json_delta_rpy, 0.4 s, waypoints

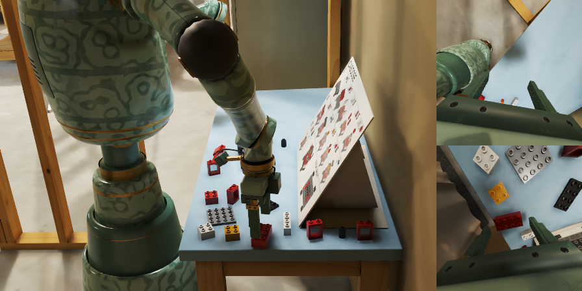R 198 -416 788, 1 1 -100, 65 76 1, 82. L 380 219 895, 0 1 -100, 100 0 0, 83. Base. Camera -234 -1321 1440, 33 85 -42, 92 -39 -8

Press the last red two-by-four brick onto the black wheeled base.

{"right": {"position": {"x": 0.4, "y": -1.2, "z": -4.5}, "rotation": {"roll": 0.0, "pitch": 0.0, "yaw": -0.2}}, "left": {"position": {"x": -0.1, "y": -0.3, "z": 0.5}}, "base": {"forward": 0.2, "left": -0.1, "turn_left": 0.0}}
